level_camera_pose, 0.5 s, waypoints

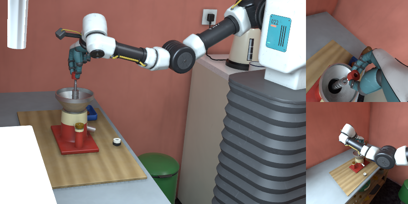R -225 452 1527, -6 99 11, -43 -12 90, 19, tips 16 28 124, 23 63 126, 6 62 125, -10 43 56, -22 41 51. Base. Camera 714, 3 33 94, 100 -8 0
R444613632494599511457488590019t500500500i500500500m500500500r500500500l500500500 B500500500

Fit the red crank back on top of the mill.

R444620632494599511457487590004t502521494i498488496m499491497r500500499l501499501
